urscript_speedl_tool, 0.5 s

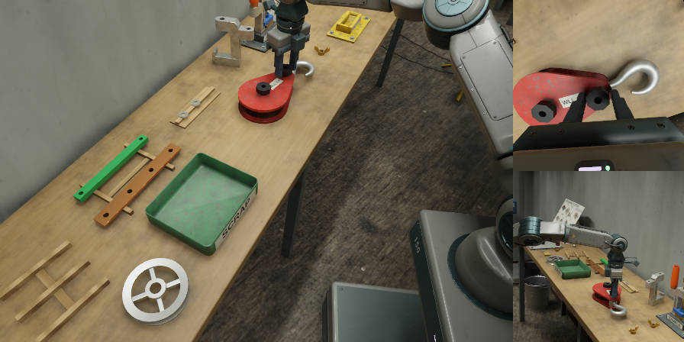R 86 570 835, 0 100 1, 76 0 65, 43. Camera 639, 1 77 64, 100 -1 0

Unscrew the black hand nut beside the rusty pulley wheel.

speedl(in_tool([0.001, 0.001, 0.000, 0.00, -0.01, 0.40]), a=5)
rq_move(139)
